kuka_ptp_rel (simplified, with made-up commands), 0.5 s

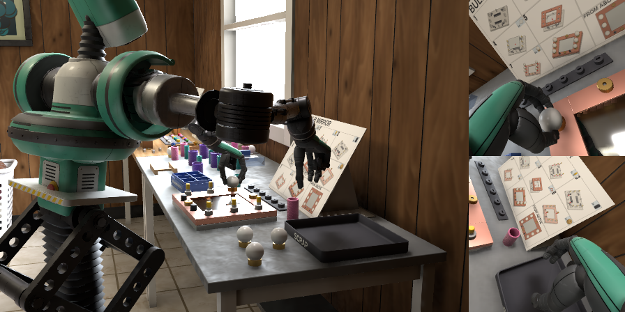R joints 116 100 -113 125 72 -51 21, 440 -363 911, 1 0 -100, 99 17 1, 61, tips 15 9 125, 24 85 125, 6 85 125, -10 40 66, -22 39 59. L joints 90 30 -99 98 46 -57 65, 550 5 832, 1 -1 -100, -95 32 -1, 32, tips 14 -21 124, 24 -68 125, 6 -68 123, -10 -43 56, -22 -42 51. Torso joints 226. Base. Camera -628 -1108 1222, 72 67 -19, 68 -73 -1

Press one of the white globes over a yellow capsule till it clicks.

R: PTP_REL {A1 0.00, A2 0.36, A3 0.04, A4 0.34, A5 -0.13, A6 -0.05, A7 -0.01}
L: PTP_REL {A1 0.77, A2 0.44, A3 0.72, A4 0.95, A5 0.90, A6 -1.00, A7 -0.42}
L: GRIP(16.7)
